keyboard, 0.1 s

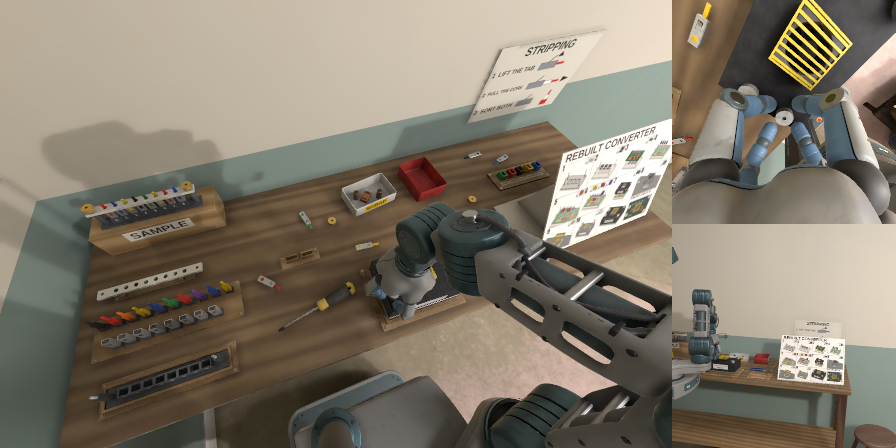R 131 590 191, 0 100 0, 15 0 -99, 36, tips 0 -27 157, 28 0 158, 0 28 158, -28 0 157. Base. Head 70 58. Camera 697, 0 85 53, 100 0 0

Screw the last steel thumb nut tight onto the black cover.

> f1 s1 q1 x6 thumb 0 4 0 index -5 0 1 middle 0 -5 0 ring 5 0 0
